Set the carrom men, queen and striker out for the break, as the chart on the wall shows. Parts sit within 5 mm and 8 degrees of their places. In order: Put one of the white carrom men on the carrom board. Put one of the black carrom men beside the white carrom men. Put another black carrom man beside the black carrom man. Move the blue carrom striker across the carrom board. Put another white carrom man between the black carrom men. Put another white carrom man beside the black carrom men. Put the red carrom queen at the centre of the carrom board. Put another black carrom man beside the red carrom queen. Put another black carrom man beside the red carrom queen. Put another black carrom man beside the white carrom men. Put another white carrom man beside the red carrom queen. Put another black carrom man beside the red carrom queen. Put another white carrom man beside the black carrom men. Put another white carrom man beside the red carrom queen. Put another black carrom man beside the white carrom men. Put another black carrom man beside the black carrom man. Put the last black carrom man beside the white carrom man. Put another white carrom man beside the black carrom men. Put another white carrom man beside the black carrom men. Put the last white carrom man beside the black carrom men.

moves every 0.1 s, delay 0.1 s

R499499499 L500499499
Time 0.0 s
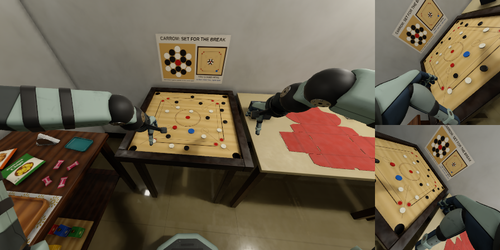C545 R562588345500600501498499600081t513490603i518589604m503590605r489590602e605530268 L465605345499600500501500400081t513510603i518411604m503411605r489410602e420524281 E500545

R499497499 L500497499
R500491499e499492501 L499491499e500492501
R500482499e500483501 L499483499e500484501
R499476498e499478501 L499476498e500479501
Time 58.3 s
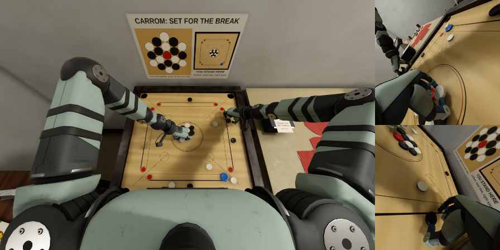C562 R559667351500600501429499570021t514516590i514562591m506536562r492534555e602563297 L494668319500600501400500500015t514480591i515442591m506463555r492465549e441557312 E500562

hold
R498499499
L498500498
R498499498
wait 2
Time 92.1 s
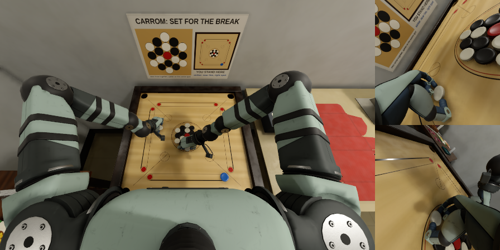C562 R499671308499600500400499500015t514520591i514558591m506538554r492536548e567567314 L462671338499600501475501403019t514483590i514439591m506463562r492466555e416564306 E500562

Lt501496500i501504501
Rt500499500i500501500 Lt500501500i500501500
Rt500499500i500501500 Lt500498499i500503499m500500498r500500498
R501500499t499497500i499503500 Lm500500497
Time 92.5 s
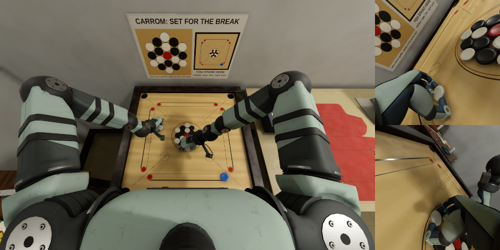C562 R499671308500600500400500500017t514519590i514559591m506538554r492536548e567567314 L462671338500600501475501403016t514481590i514441590m506463562r492466555e415565306 E500562

R502499494500500501500t499497500 L499502498i500503500r500500497
R503498489t499497500i499503501 Lt500497500m500500497
R506499486500500500500t500499500m500500502r500499501
R509499485i500500501m500499504r500499504 Lm500500497r500500498
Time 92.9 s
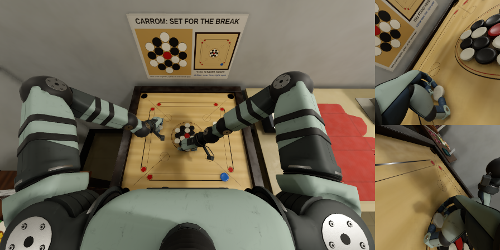C562 R501670304499600500400499499022t513516590i514563591m506538554r492535548e568567314 L462671338500600501475501403015t514480590i514441590m506463558r492466552e415565306 E500562

R512499490m500500505r500499505
R513499497i500499500m500499504
R508500503m500500504r500499503 Lm500500498r500499498
R502500507
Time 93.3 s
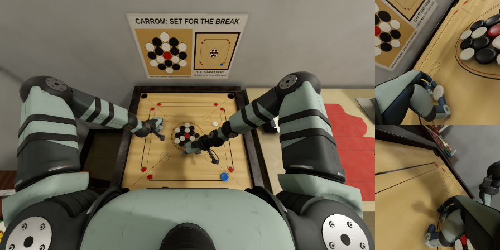C562 R506670302499600500400499499021t513516590i514562592m506537560r492534553e572566313 L462671338500600501475501403015t514479590i514441590m506463556r492466550e415565306 E500562

R500500508m500500502r500500502
R500499507r500500501 L499501499
R500496503 L499497499r499499499
R501492500 L501493498
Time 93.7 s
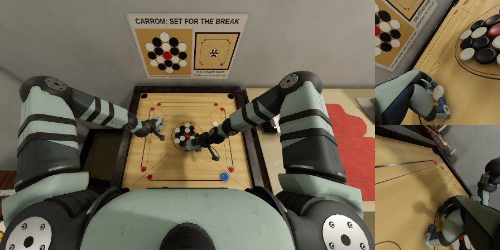C562 R506670305499600500400499499021t513516590i514562592m506537562r492534555e572565313 L462671338500600501474501403015t514479590i514441591m506463555r492465549e415564306 E500562

R505489504500502500500 L508489496500501500500
R511488511500505500500m500500501 L518487492500502500500
R518489518500508500500 L528486488500504501500
R523491525500510500500 L536488485500505501500
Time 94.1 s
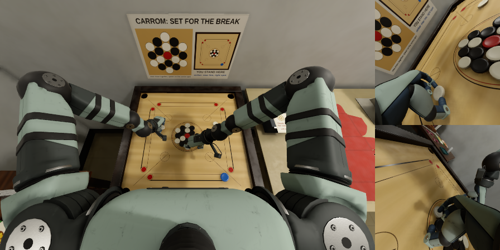C562 R510665310499600500400499506021t513516590i514562592m506537562r492534555e577560311 L469666335500600501471500404015t514479590i514441591m506463555r491464548e420560307 E500562

R527495530500512500500 L542493484500506500500
R529498532500513500500 L546498482500506500500e535506511
R530500533500513500500 L547500480500506500500
R529500533501513500500e518504492 L547500481500507500500
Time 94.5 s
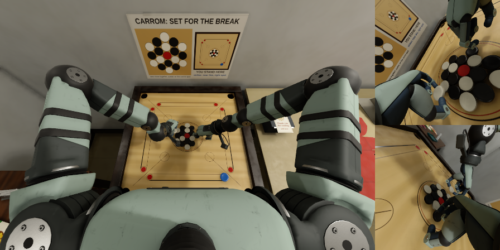C562 R522664324499600500403499525021t513516590i514562592m506537563r492534555e585558307 L488664327500600501463500407015t514479590i514441591m506463555r491464548e434562312 E500562

R529500533501513500500e517504492 L547500481500507500500
R528500532500512500500e512503494 L546500481500506500500
R526502530500511500500e509506496 L541502482500506500500i501504499
R522505525501510499500 L535505485500505500500
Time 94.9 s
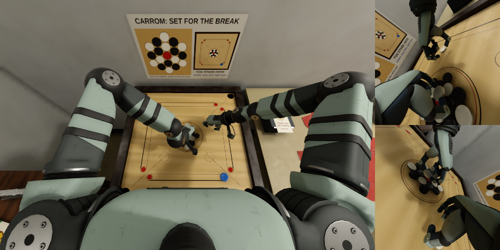C562 R534664339499600500409499542021t513516590i514562592m506537563r492534555e591560304 L507665320499600501454500411015t514479590i514441591m506463555r491464548e452566314 E500562

R516507518501508499500 L526507488500504500500
R510507512500505500500 L517507492
R504504506500503500500 L508504496t500499500i500503499
L502501498m500500501r500500501
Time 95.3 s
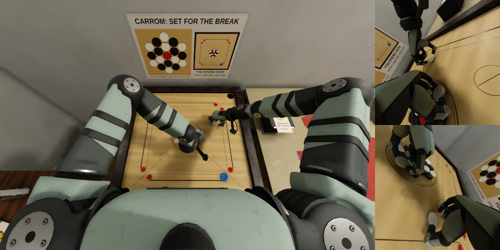C562 R539667345499600501413499550021t513516590i514562592m506537563r492534555e592563304 L516668317499600500451500413015t514480590i514441591m506463555r491464548e460570313 E500562

Lr501501502
Lm500500502
hold
hold
L498500500
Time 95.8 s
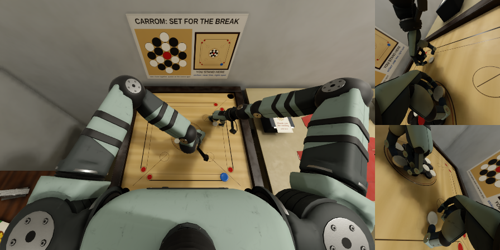C562 R539667345499600501413499550021t513516590i514562592m506537563r492534555e592563304 L516668317499600500451500413016t514480591i514441591m506463557r492465550e460570313 E500562

R498499499
L498499499
hold
hold
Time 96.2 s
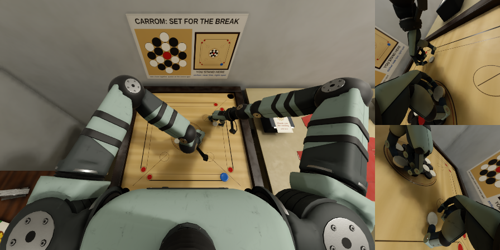C562 R539667345499600501413499550021t513516590i514562592m506537563r492534555e592563304 L516668317499600500451500413016t514480591i514441591m506463557r492465550e460570313 E500562

hold
R499502499 L499504500
R499505500 L499507500
R499508500 L498507500
R499508499 L499505500
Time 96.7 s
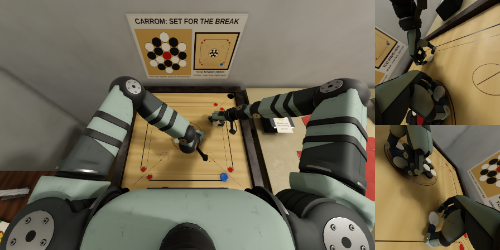C562 R539669345499600501413499550021t513516590i514562592m506537563r492534555e591565305 L516670317499600500451500413016t514480591i514441591m506463557r492465550e460571313 E500562

R500505499 L499502499
R500502498i500501500 L499500498500501499500
hold
hold
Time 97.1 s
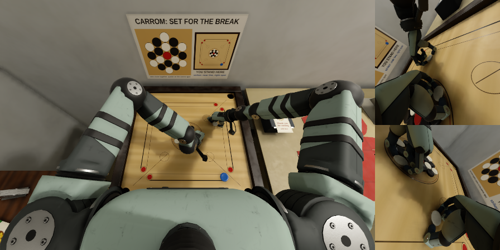C562 R539671345499600501413499550020t513516590i514561591m506537563r492534555e591566305 L516671317500600500450500413016t514480590i514442591m506463557r492465550e459572313 E500562

R500502499t501502500i500499501 Lt500499500i500502500
Rt501505500i500496501 L499500500501500501500i500501500
Lt500501500i500499500
Ri500496501
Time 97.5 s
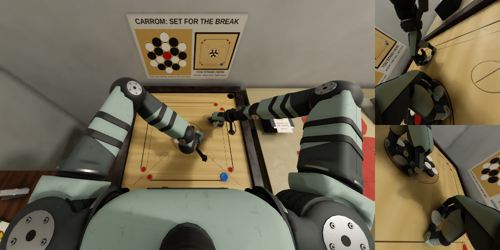C562 R539671346499600501413499550016t514519590i514559591m506537563r492534555e591566305 L515671317499600501450501413016t514480591i514441591m506463557r492465550e460572313 E500562

R500498498t500499500i500500501 L500500499t500501500i500499500
R500493498t500502500i500498500m500500498r500500499 L501500498t500502500i500499500
R498489498t500502499i501497499m500500497r500500497 L503499495t500503500i500498500
R495487498500502500500t500504499i501496498 L506498491i500497500
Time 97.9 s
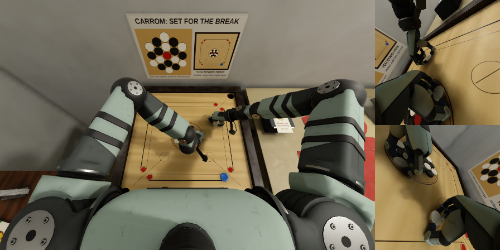C562 R539668345499600501413499550016t514519590i514559591m506537561r492534554e591564305 L516671316499600501450501413019t513482590i514440591m506463557r492465550e461572313 E500562

R493486497500504500500t500504499i501495499m500500497 L508498486
R491488496500505500500m500500497r500500498 L507499483i500499500m500500503r500501502
R490492495500506500500r500500498 L501500484m500500504r500501504
R489497495500507499500m500500497r500500498 L496499487m500500504
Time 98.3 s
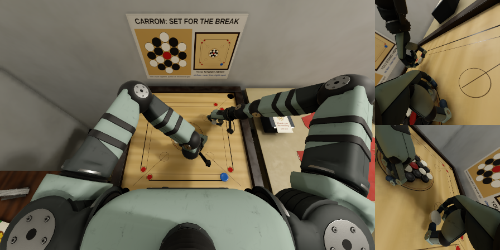C562 R535664344499600500417499556015t514520590i514558592m506537558r492534551e591560304 L519671311499600501450501413021t513484590i514438591m506463559r492466552e465574312 E500562

R488499495500507500500r500500498 L492499493m500500503r500500503
R488500495500506500500 L491500500
R489500495500506500500m500501498r500501499 L492500503
R489499495501507500500 L493499503r500500501
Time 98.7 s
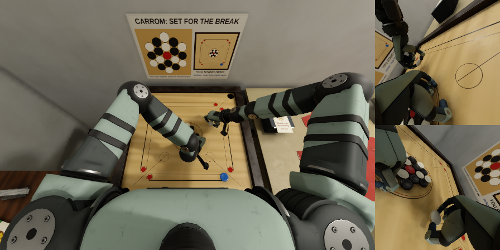C562 R531664342499600500423499564015t514520590i514558592m506537555r492534549e589560305 L516671310499600501450501413021t514484590i514438591m506463562r492466555e463574312 E500562

R489499495501507500500 L496496501e493498503
R489499495500506500500i500496498r500501499 L498492499
R488499495500506500500 L492489499
R489499495500507500500 L482487500
